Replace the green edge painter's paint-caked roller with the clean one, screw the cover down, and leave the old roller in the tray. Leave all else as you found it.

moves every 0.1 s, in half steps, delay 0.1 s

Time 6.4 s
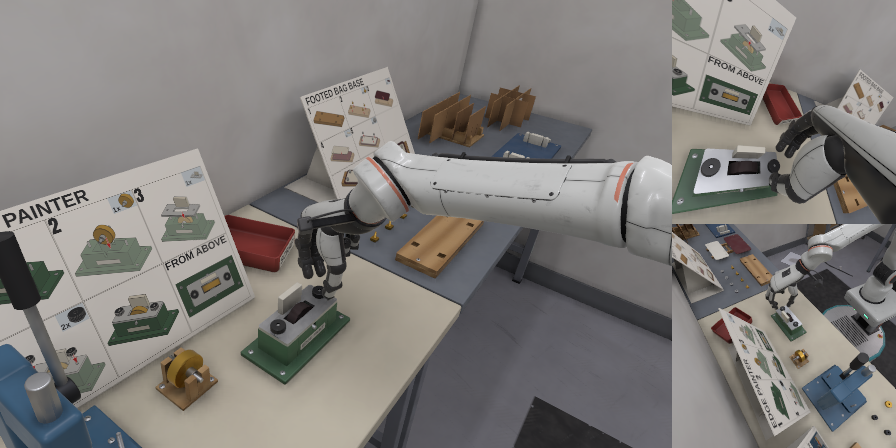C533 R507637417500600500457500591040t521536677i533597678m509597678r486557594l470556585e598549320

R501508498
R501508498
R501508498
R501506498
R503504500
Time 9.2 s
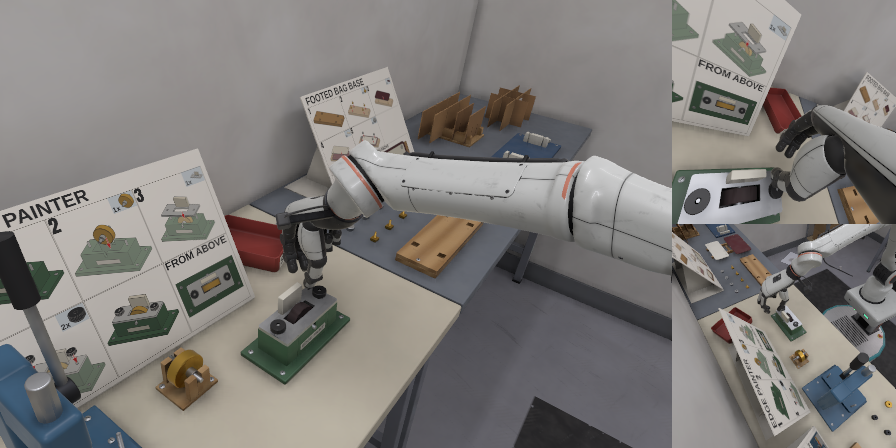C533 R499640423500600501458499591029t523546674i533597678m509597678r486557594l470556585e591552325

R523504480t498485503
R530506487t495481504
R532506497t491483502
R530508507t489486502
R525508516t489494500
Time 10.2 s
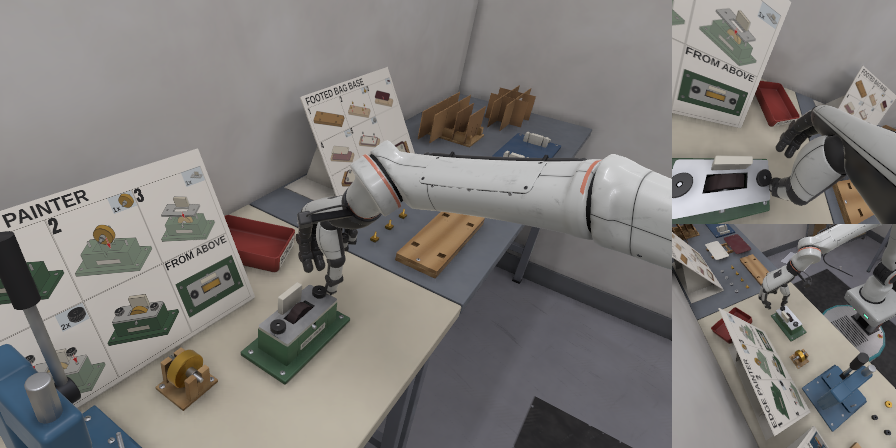C533 R506641428500600499458501591045t517531677i533597678m509597678r486557594l470556585e593552327

R468496499t505507499
R470498483t506505499
R479498472t507501500
R491498468t506496501
R502500467t504493502
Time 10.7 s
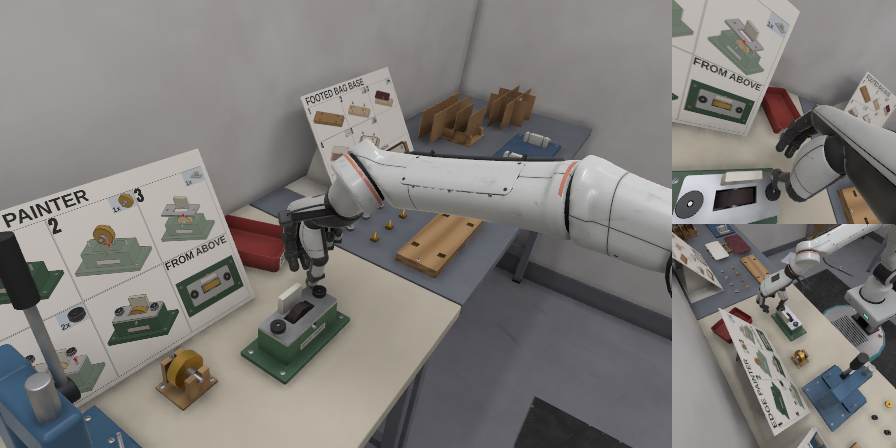C533 R499640425500600500458500591031t523545674i533597678m509597678r486557594l470556585e590553327

R513500472t502489503
R523500480t498486503
R528500489t494487502
R530500497t491488502
R528502509t488492501
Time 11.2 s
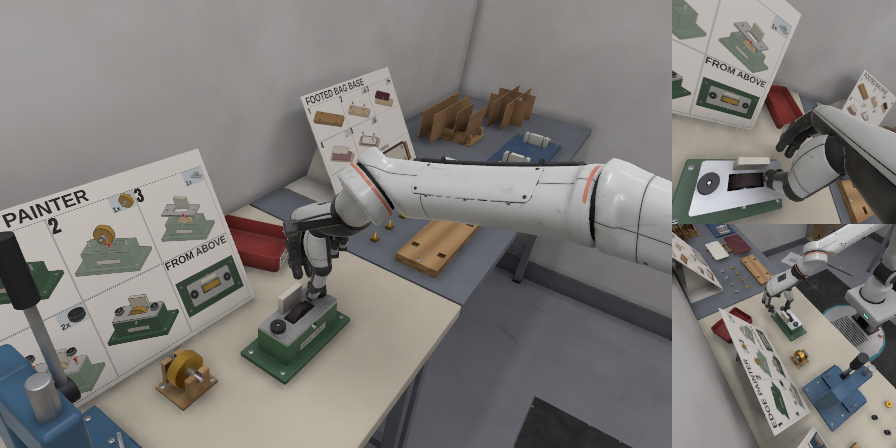C533 R503640420499600500458500591045t529531678i533597678m509597678r486557594l470556585e594551323

R525500516t489498500
R518500523t492503499
R508498526t495506499
R497498528t499507499
R486498525t501507499
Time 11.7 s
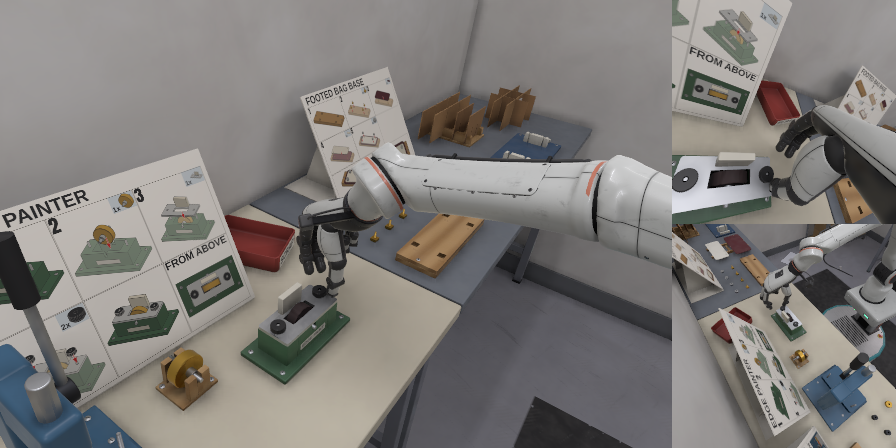C533 R507640426500600500458500591045t516531677i533597678m509597678r486557594l470556585e594552326

R476500512t503505499
R468498499t504503499
R472496484t506501500
R482498471
R492498467t506496502
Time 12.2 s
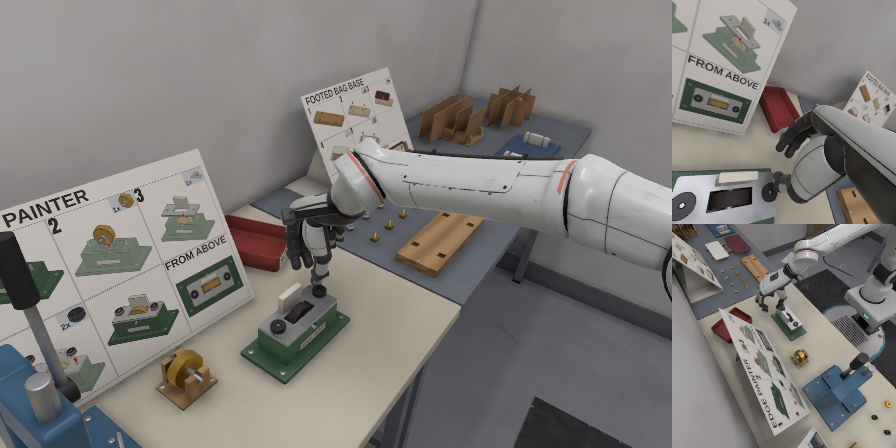C533 R500640426500600500458500591033t519543675i533597678m509597678r486557594l470556585e590553327

R502500467t505492502
R514500471t504487503
R521502476t501482503
R518500486t495483503
Rt492487502
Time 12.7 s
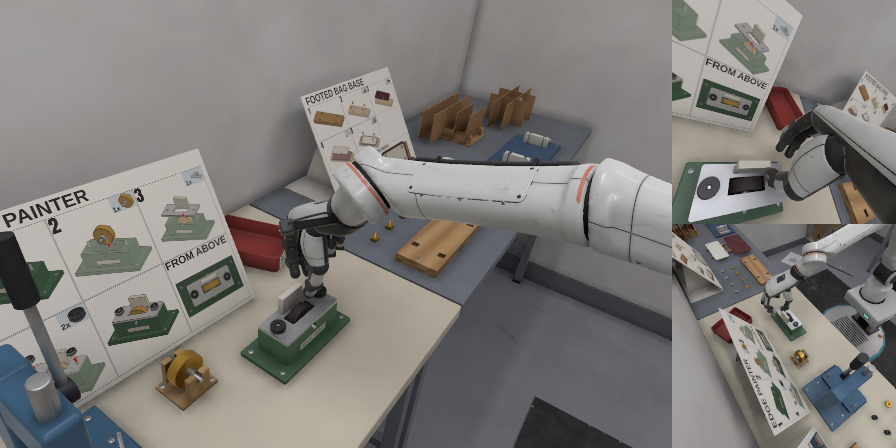C533 R501640420499600500458500591042t528534677i533597678m509597678r486557594l470556585e593551323

Rt492492501
R504500501t492498500
Rt493501499
R510498500t495505499
R519498502t496507498
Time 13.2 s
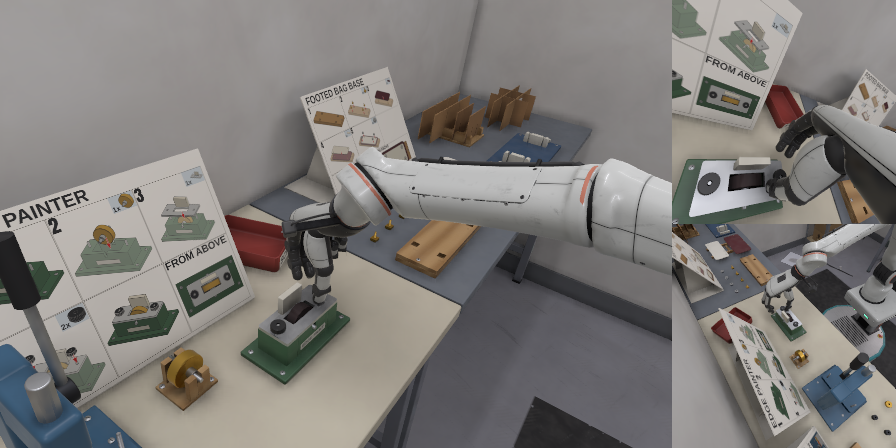C533 R502641420500600500458500591050t520526678i533597678m509597678r486557594l470556585e593551323

R522496507t497508498
R523496512t498509498
R520498520t498510499
R511498526t499511499
R500498530t501511499
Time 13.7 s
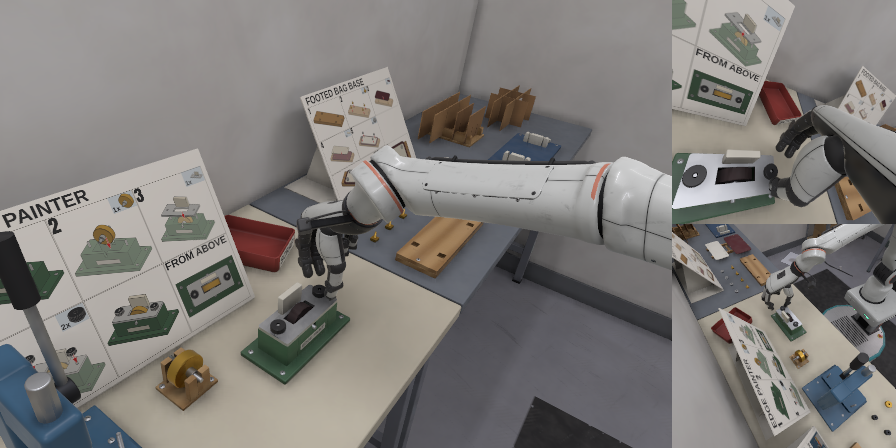C533 R507641424500600500458500591044t517532677i533597678m509597678r486557594l470556585e595551324

R490496530t503510499
R480498520t504508499
R472498504t503501500
R471498488t502496501
R480496477t501495501
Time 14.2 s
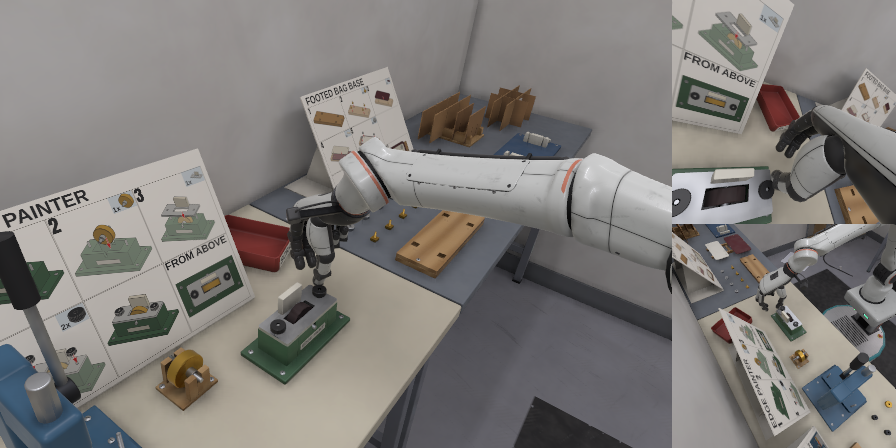C533 R501640427500600500458500591034t520541676i533597678m509597678r486557594l470556585e590554328

R490498473t501494501
R500500467t502491501
R510502470t501488502
R519500474t500482503
R528500483t496480504
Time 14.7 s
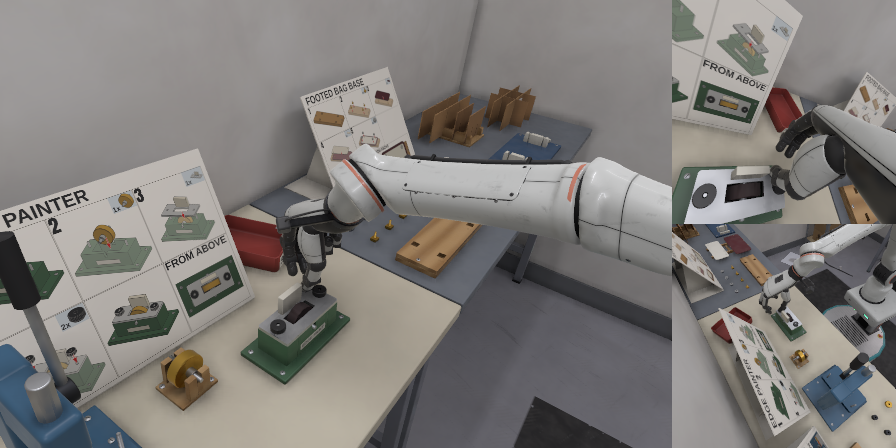C533 R500640421499600500458499591033t528543675i533597678m509597678r486557594l470556585e592552324

R532502494t492483503
R531502506t490489501
R526498515t492497500
R518500519t497503499
R510500523t501508499
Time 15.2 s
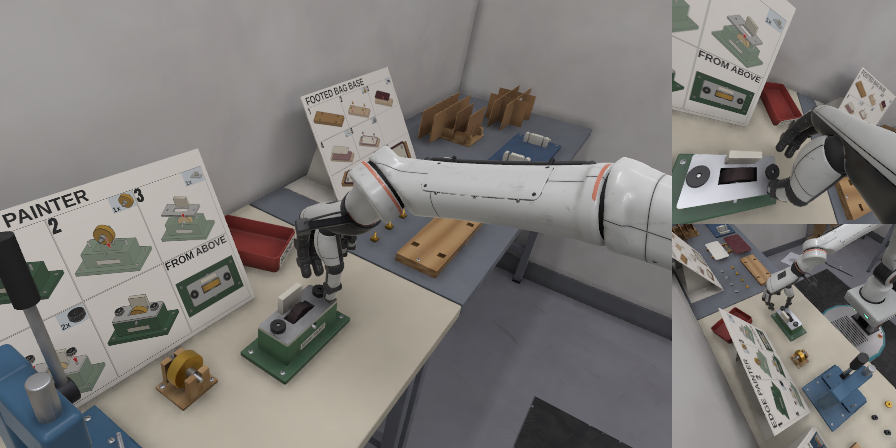C533 R507640423500600500458500591050t518526678i533597678m509597678r486557594l470556585e595551323

R500498527t503509499
R491496528t503509499
R480498520t504510499
R469498504t505510499
R468498489t505507499
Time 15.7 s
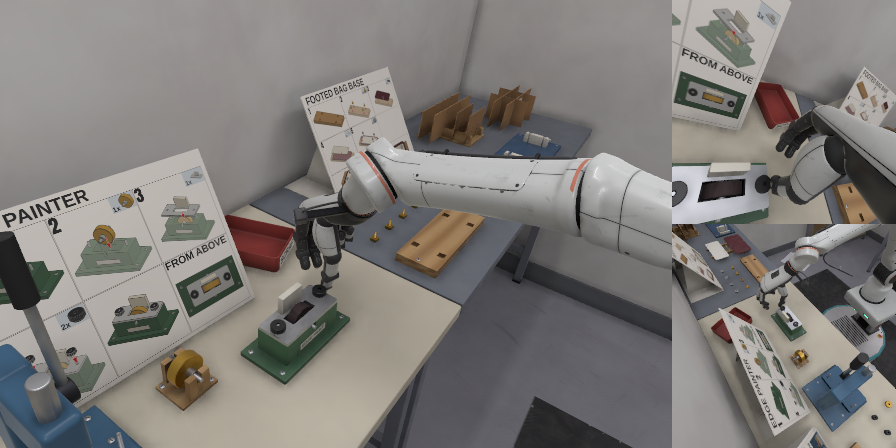C533 R503641429500600500458500591038t518538676i533597678m509597678r486557594l470556585e591553328

R475498476
R486498469t505498501
R498500466t504495501
R510500470t502492502
R518500476t499487503
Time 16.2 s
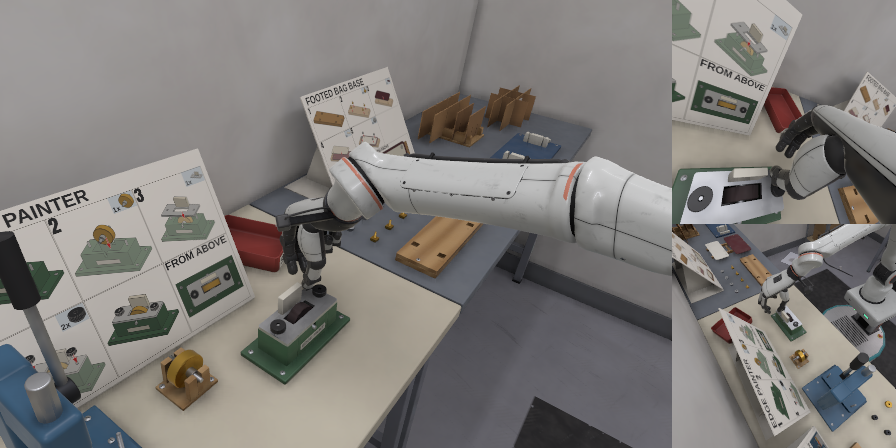C533 R500640422500600500458500591029t528546675i533597678m509597678r486557594l470556585e591552325

R524500485t495486503
R529502494t492485502
R530502503t489487501
R530500513t486492500
R522498521t488499500
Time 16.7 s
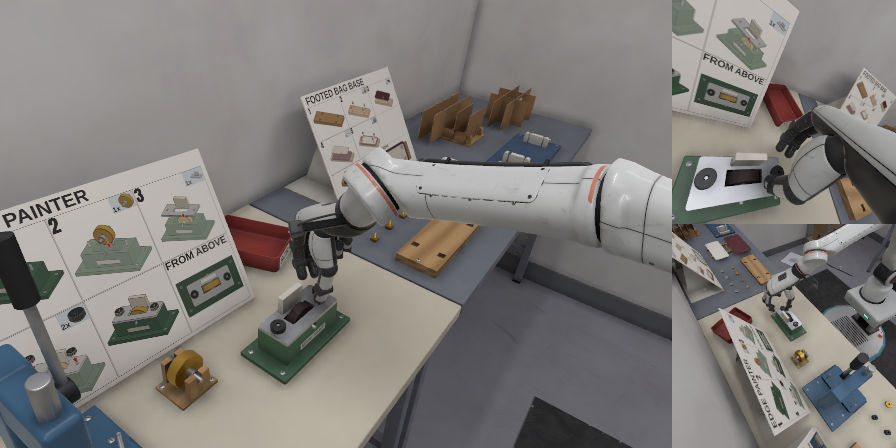C533 R506640421500600500458500591049t523526678i533597678m509597678r486557594l470556585e595550323

R511500526t492504499
R500500527t500506499
R491498528t504507499
R481498518t506506500
R472498504t505505500
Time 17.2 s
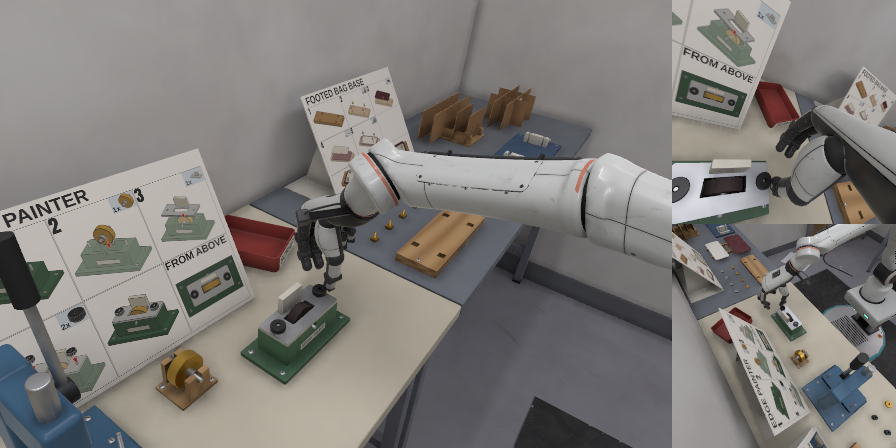C533 R505641428500600499458501591042t517533676i533597678m509597678r486557594l470556585e592553328

R470498487t506504500
R476498475t507501501
R487498468t507497501
R498500466t505493502
R510502470t502490502
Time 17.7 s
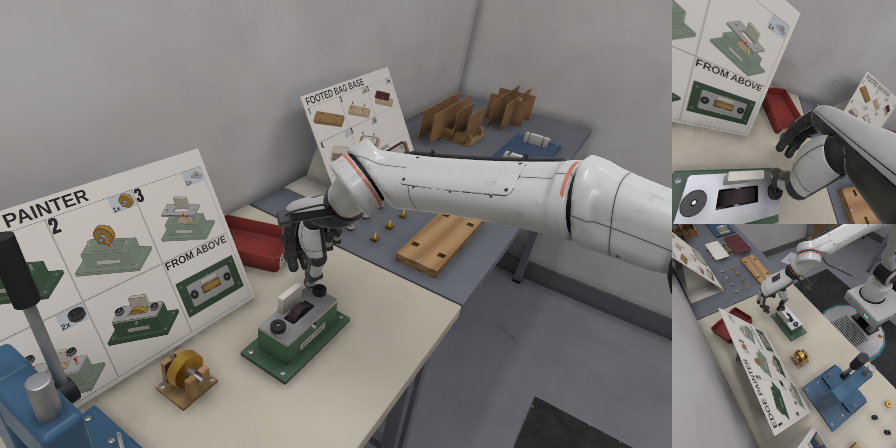C533 R499640424500600500458500591030t526546675i533597678m509597678r486557594l470556585e591553326

R519502474t499487502
R526500485t495486502
R529500494t492487501
R529502504t490491501
R526500512t489497500
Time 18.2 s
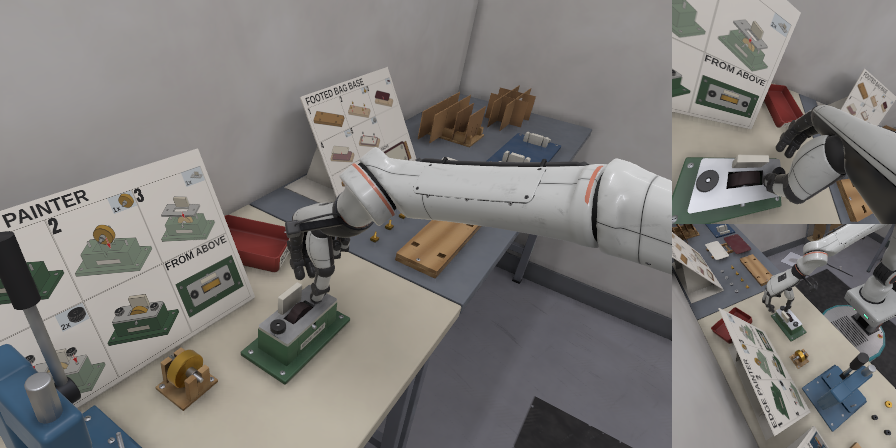C533 R504640420500600500458500591049t524527678i533597678m509597678r486557594l470556585e594551323

R518498519t493503499
R510498523t497505499
R501498526t499506499
R491498528t502506500
R480498520t502505500
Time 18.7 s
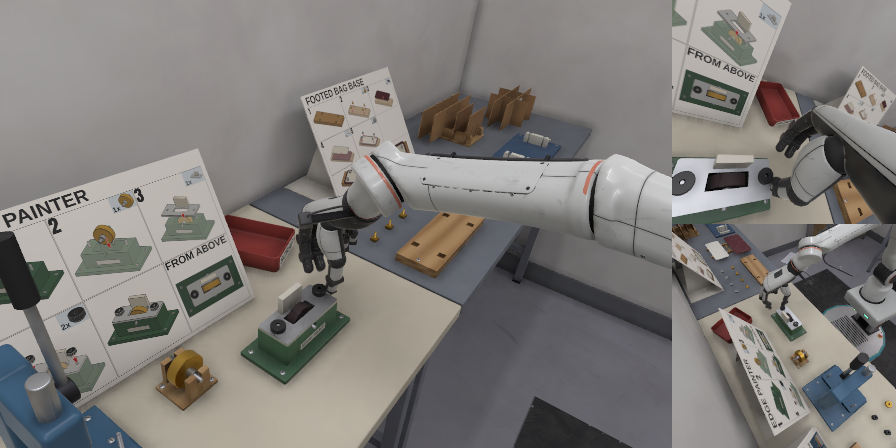C533 R506640427500600500458500591043t517533677i533597678m509597678r486557594l470556585e593552327

R472498504t503504500
R471498488t503503500
R478498476t505500500
R488500469t505496501
R498500466t504493501
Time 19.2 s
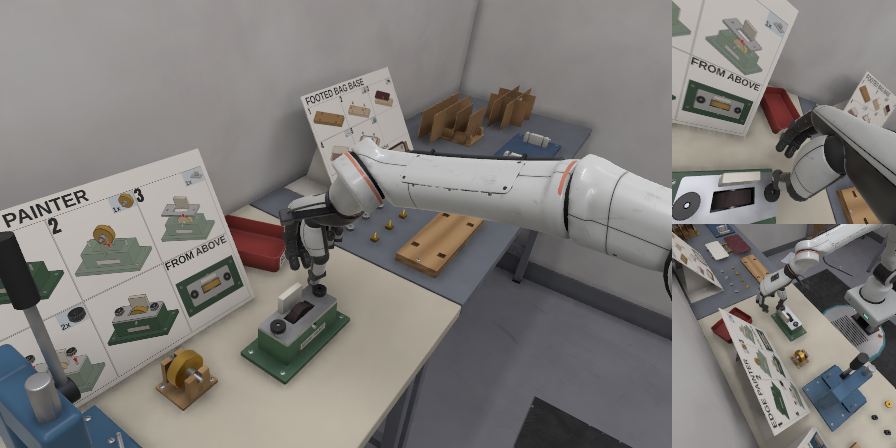C533 R499640425500600500458500591031t522544675i533597678m509597678r486557594l470556585e590553327

R512502471t502489502
R522502477t498488502
R527500480t495489502
R530498480t492492501
R526498482t493497500
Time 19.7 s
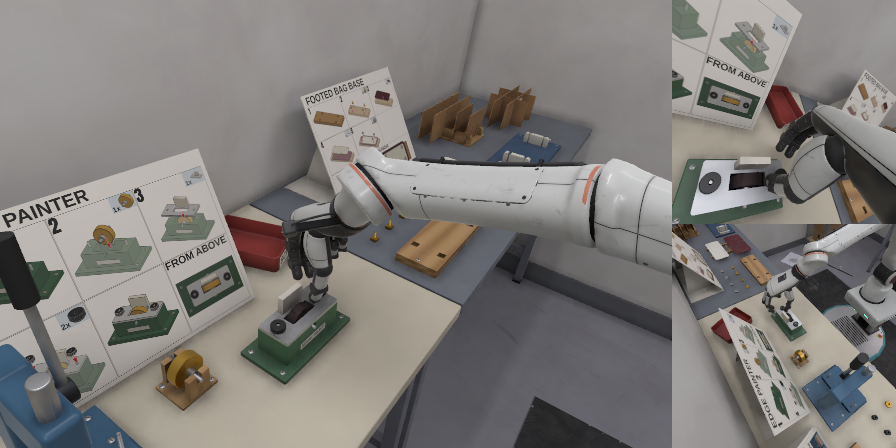C533 R503640419500600500458500591045t523531677i533597678m509597678r486557594l470556585e595550322

R523496482t496502500
R515498486t500504499
Rt501505499
hold
hold
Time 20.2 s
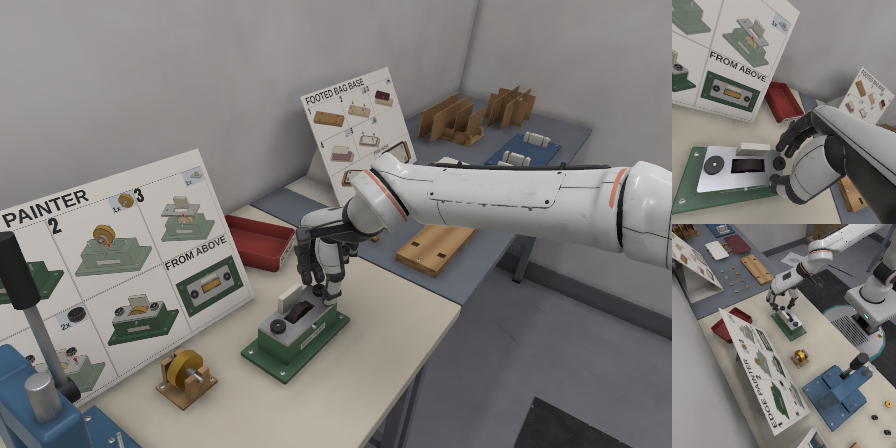C533 R506640416500600500458500591041t521535676i533597678m509597678r486557594l470556585e597549320

Rt501500500m500499500
Rt500504500i500495500m500495500
Rt500504500
Rt500504500i500495500m500494500
Rt500504500i500495500m500495500
Ri500495500m500495500
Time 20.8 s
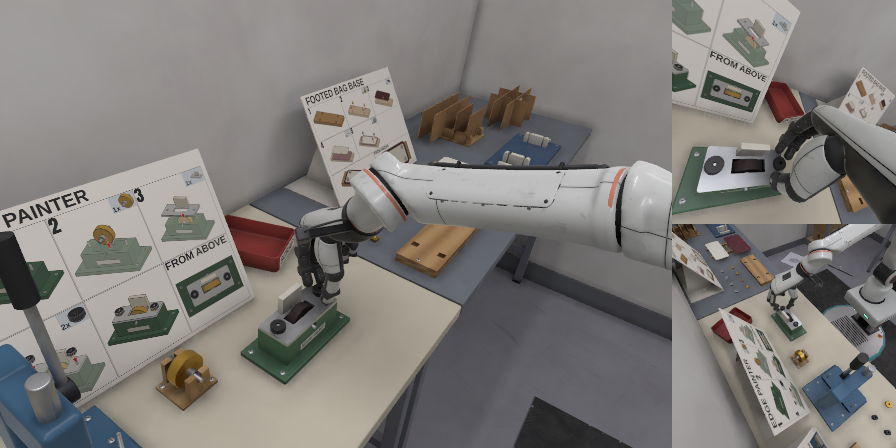C533 R506640416500600500458500591031t521539676i533592678m509591678r486557594l470556585e597549320

Rt500504500i500495500m500494500
Rt500504500i500495500m500494500
Rt500504500i500495500m500494500
Rt500504500i500495500m500494500
Rt499500500i500499500m500499499
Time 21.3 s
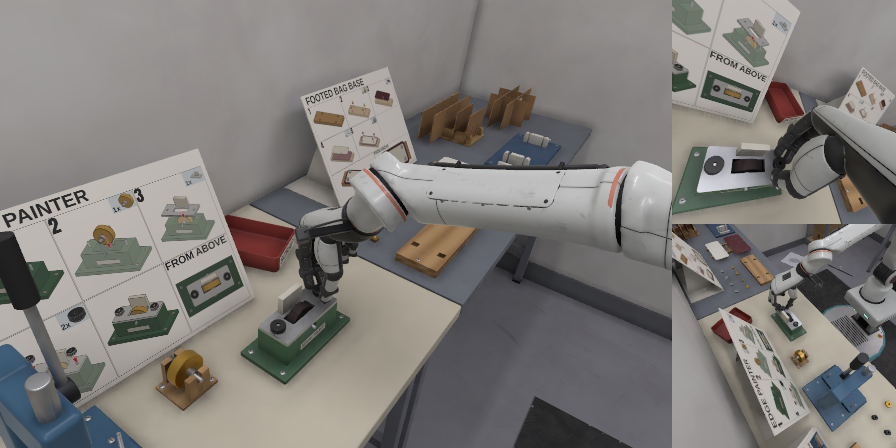C533 R506640416500600500458500591018t522544677i534584678m509583679r486557594l470556585e597549320

Rt500505499i499498499m500497498r500500499l501500499
Rt501510497i499496498m500495497r500500496l501500496
Rt501514496i499494498m500493497
Rr500500496l501501496
Ri499493498m500492497r500500496l501501496
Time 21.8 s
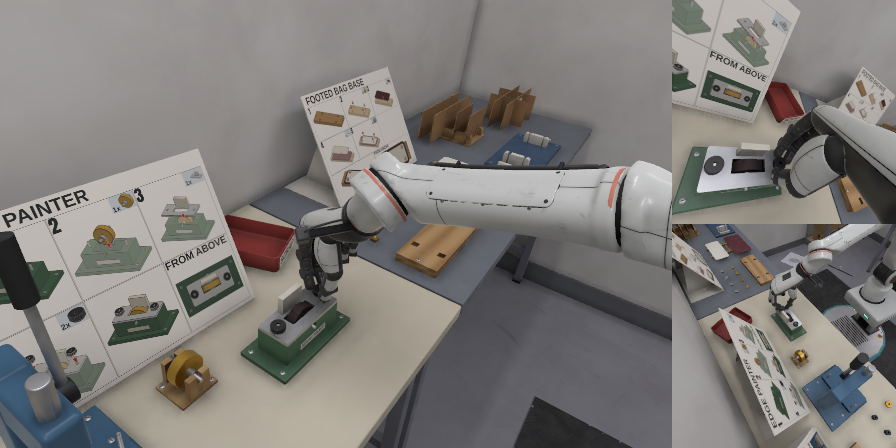C533 R506640416500600500458500591015t522546676i534583678m509582678r486557590l470556581e597549320

Rr500500496
Rr500501496l500501497
Rr499501496l500501497
hold
R501498498500488500500r499501496l500501497
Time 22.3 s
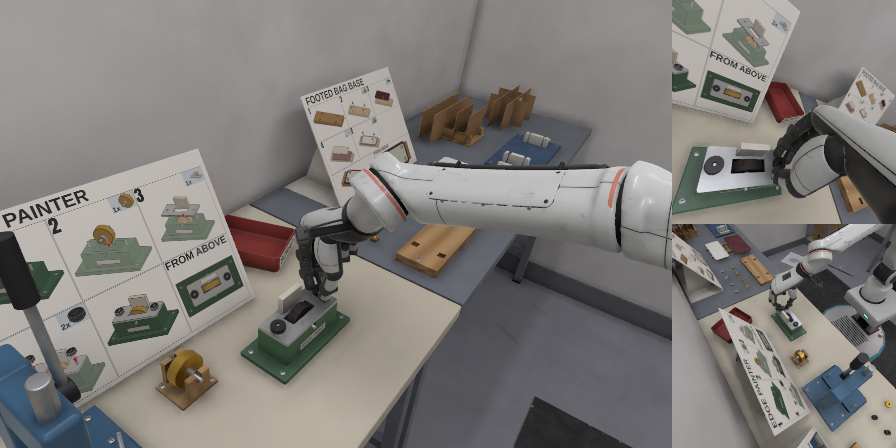C533 R506640416500600500458500591015t522546676i534583678m509582678r486558584l470558576e597549320

R501498498500470500500
R503496500500458500500
R503496500499456502500r500502498l500501498
R503498500499456502500
R501498498500454503500
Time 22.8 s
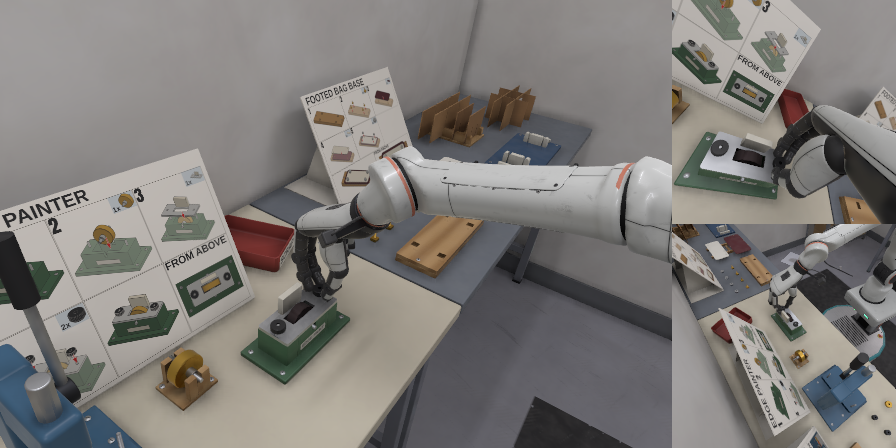C533 R506640416501600500432501573015t522546676i534583678m509582678r486559580l469559573e599549322

R501498498500454503500
R503496500498454503500
R503496500498464503500
R501492498
R501490498499496502500
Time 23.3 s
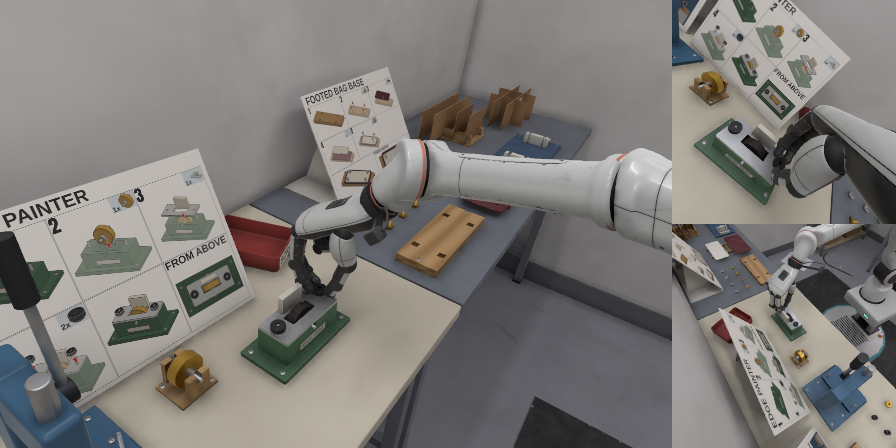C533 R507640416500600501410500543015t522546676i534583678m509582678r486560580l469559572e598551326

R501486498t502513497r500502499
R501484498
R501480498
R505480496
R513482490
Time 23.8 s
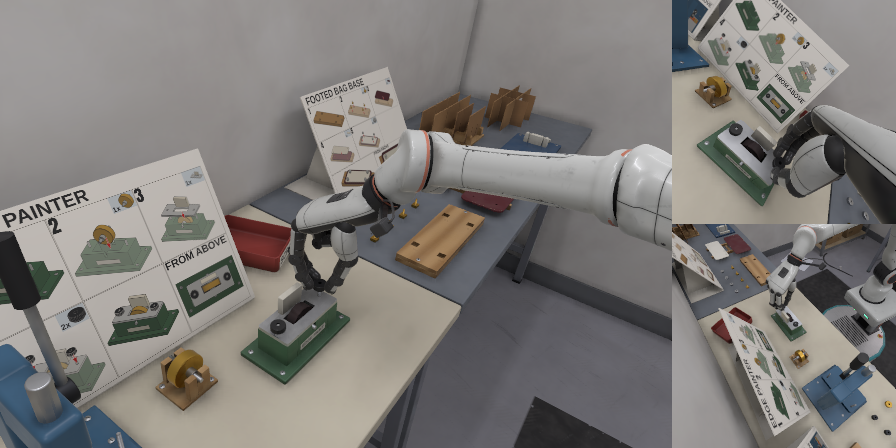C533 R506636416500600500409500542015t522546677i534583678m509581678r486561579l469559572e599550326

R526490479t500509498i499496499m499495498
R539498464
R552504454
R560506447t500510497i499495498
R562510444t500511497i499494498
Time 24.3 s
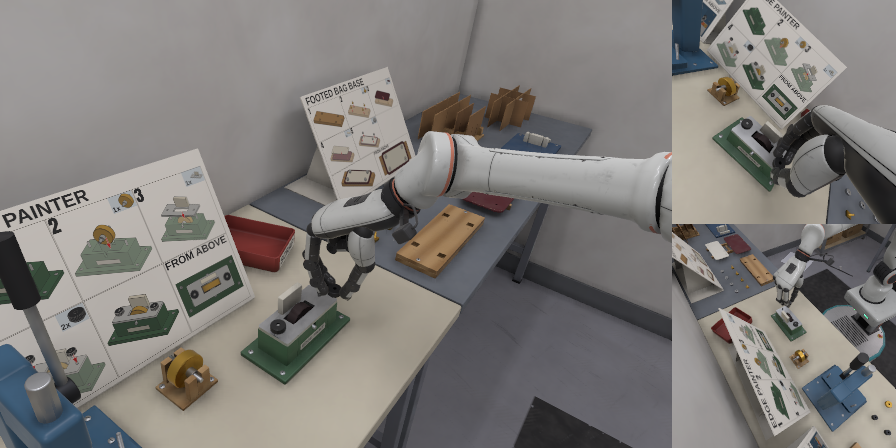C533 R516635408499600501409499542015t522546677i534583678m508581678r486562579l469559572e608546315

R566512442t501513496m500494497
R557524450i499494498m500493497
R543542462
R524556478
R510556490t500511497i499495498m500494497
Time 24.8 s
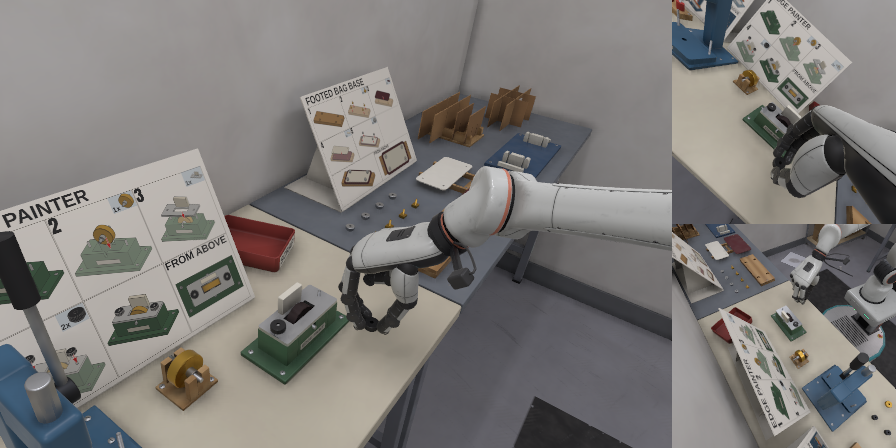C533 R530643395499600501409499542015t522546676i534583678m509581678r486562579l469559572e615544304

R504548498t500509498m500495498
R502536501498500499500i499496499
R500522500t500510497i499495499
R501510498
R501502498
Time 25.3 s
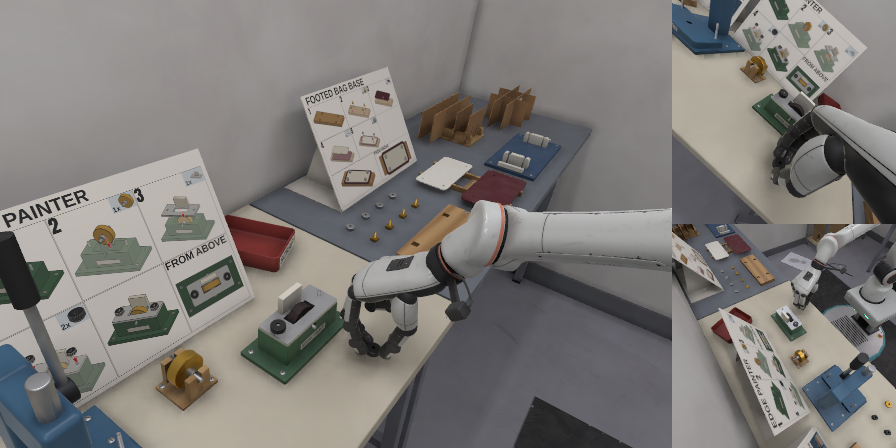C533 R531653394500600499409500542015t522546676i534583678m509582678r486562579l469559572e613545307

hold
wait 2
R500502500
R500506500
R501510498
R501508498
